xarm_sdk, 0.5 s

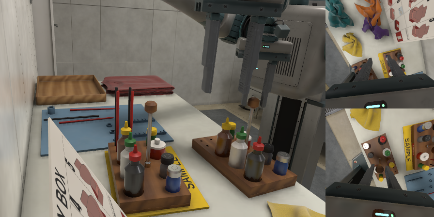R 372 93 203, 0 0 -100, 72 -70 0, 41. L 651 203 309, 1 0 -100, 86 -50 0, 57. Base. Camera 1044 499 429, -61 -72 -34, -77 63 7
right.set_servo_cartesian([372.0, 93.0, 203.3, -179.9, 0.2, 45.8])
right.set_gripper_position(271)
left.set_servo_cartesian([651.3, 202.8, 308.9, 179.7, -0.2, 59.7])
left.set_gripper_position(378)
base.move(0.0, 0.0, 0.0)

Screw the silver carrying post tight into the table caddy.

right.set_servo_cartesian([371.6, 92.9, 203.0, -180.1, 0.5, 94.3])
right.set_gripper_position(5)
left.set_servo_cartesian([651.1, 203.0, 308.5, 179.7, -0.2, 59.7])
base.move(0.0, -0.1, 0.0)
